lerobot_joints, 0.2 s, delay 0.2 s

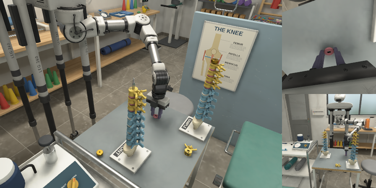R joints -65 93 116 108 96 64 -132, 680 114 748, 1 1 -100, 100 -4 1, 32. Torso joints 650. Base. Camera 1026 -607 1407, -44 71 -56, 83 56 5
{"j1.pos": -64.6, "j2.pos": 92.8, "j3.pos": 116.4, "j4.pos": 108.1, "j5.pos": 96.5, "j6.pos": 64.1, "j7.pos": -132.0, "grip.pos": 29, "t1.pos": 650.4, "forward.pos": 0.0, "left.pos": 0.0, "turn_left.pos": 0.0}

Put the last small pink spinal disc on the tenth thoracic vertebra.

{"j1.pos": -64.2, "j2.pos": 100.0, "j3.pos": 108.6, "j4.pos": 114.7, "j5.pos": 89.0, "j6.pos": 69.1, "j7.pos": -123.6, "grip.pos": 24, "t1.pos": 650.4, "forward.pos": 0.0, "left.pos": 0.0, "turn_left.pos": 0.0}
